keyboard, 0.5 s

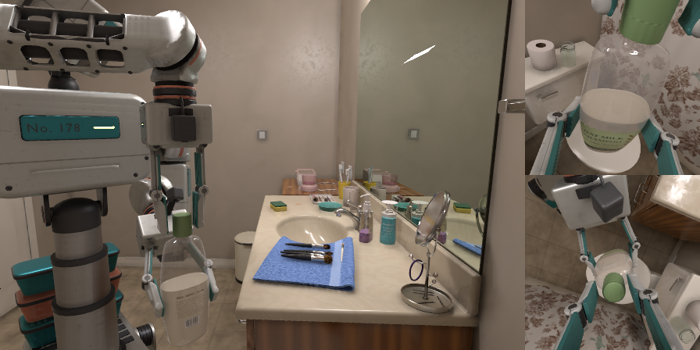R -133 144 482, 0 100 0, 87 0 49, 44. L -131 281 482, 45 50 -74, -86 0 -52, 79. Camera 428, 0 15 99, 100 1 0

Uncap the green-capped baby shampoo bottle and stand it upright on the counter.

R> k1 e58 L> x9
